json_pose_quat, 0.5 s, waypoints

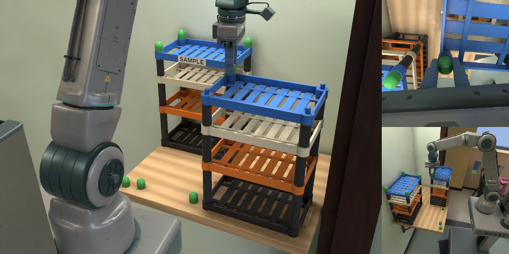R 518 -118 1105, -1 1 -100, -100 -7 0, 23. Base. Camera -438 -396 1473, 81 33 -47, 37 -93 -3
{"arm": {"position": [0.518, -0.118, 1.105], "rotation": [0.000, -0.733, 0.681, 0.004], "gripper": 0.023}, "base": [0.000, 0.000, 0.000]}

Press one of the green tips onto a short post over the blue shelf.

{"arm": {"position": [0.518, -0.118, 1.103], "rotation": [0.001, -0.733, 0.680, 0.003], "gripper": 0.043}}
